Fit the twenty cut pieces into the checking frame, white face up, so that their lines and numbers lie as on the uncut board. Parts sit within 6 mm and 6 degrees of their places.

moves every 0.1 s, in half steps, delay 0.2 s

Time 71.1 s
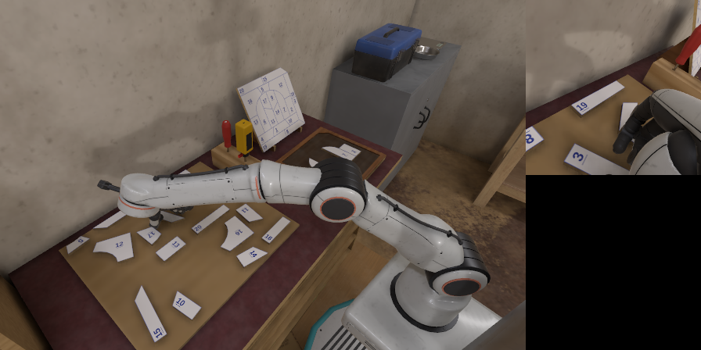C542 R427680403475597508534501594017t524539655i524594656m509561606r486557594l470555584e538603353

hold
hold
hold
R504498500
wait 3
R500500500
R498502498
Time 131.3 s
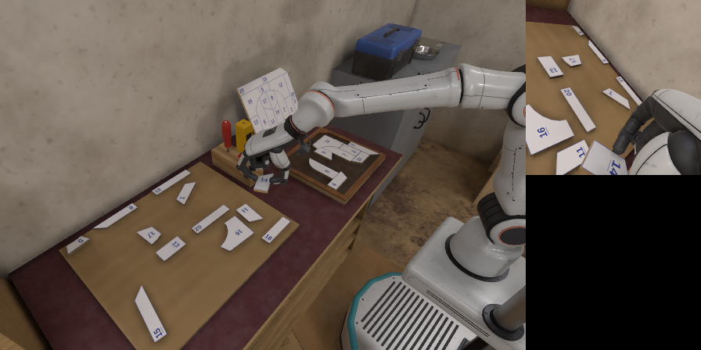C542 R504653413500600498403501524020t524537655i524592657m509564589r485560580l469559572e634570385

R565506549498472500500
R566508551500472498500
R570510551500470498500
R574512554498468498500
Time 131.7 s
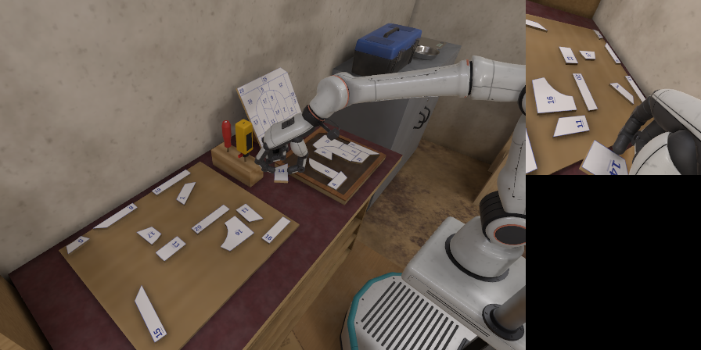C542 R517654424500600498400500503020t524537655i524592657m509564589r485560580l469559572e642568387

R576516556498466498500
R580520560498464498500
R584522562498464498500
R584524562498464498500
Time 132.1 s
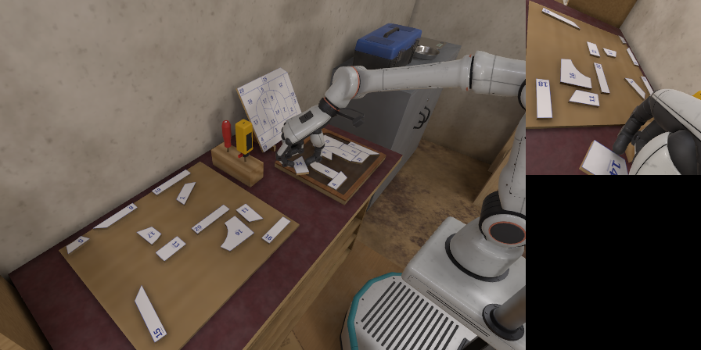C542 R533658437500600499402500479020t524537655i524592657m509564589r485560580l469559572e645567390

R584528562500462498500
R584532564500462496500
R582534562498462496500
R582536562498462496500
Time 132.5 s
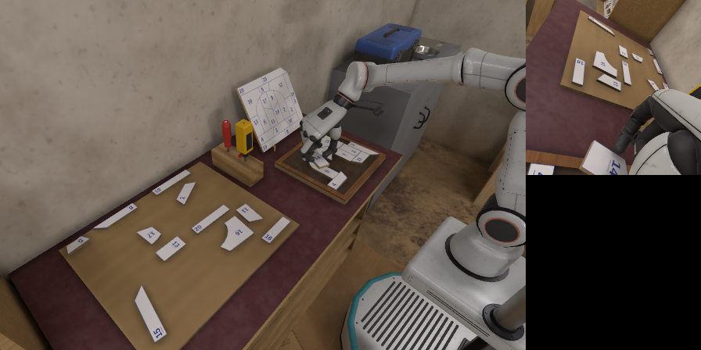C542 R550663450499600500412499453020t524537655i524592657m509564589r485560580l469559572e645569397

R580540560498462496500
R574542555500464496500
R555540542500474494500
R536532527500486494500
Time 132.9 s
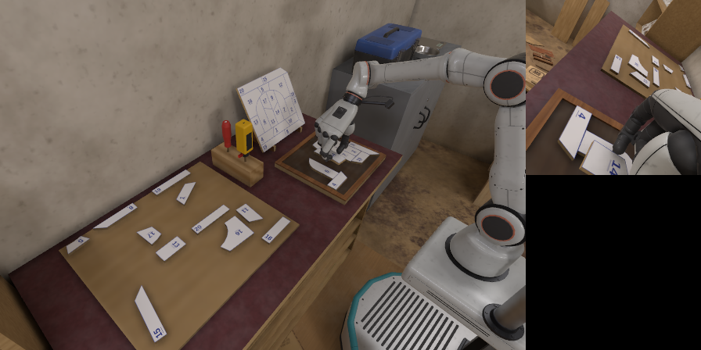C542 R567671464499600500428499430019t524537655i524592657m509564589r485560580l469559572e642573409

R517520511
R506506502500498496500
hold
R502498498
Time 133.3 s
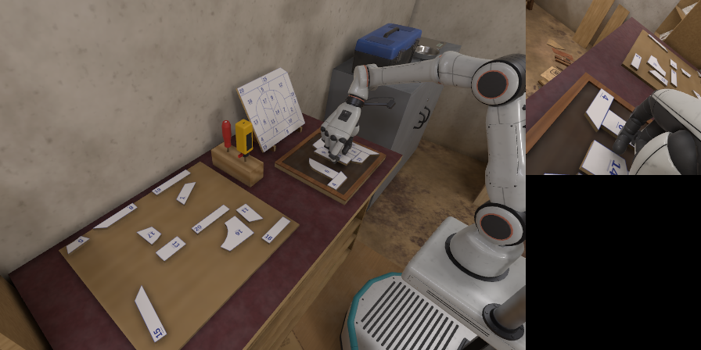C542 R573677469501600500435501424019t524537655i524592657m509564589r485560580l469559572e641576415

hold
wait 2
R502500496
hold
hold
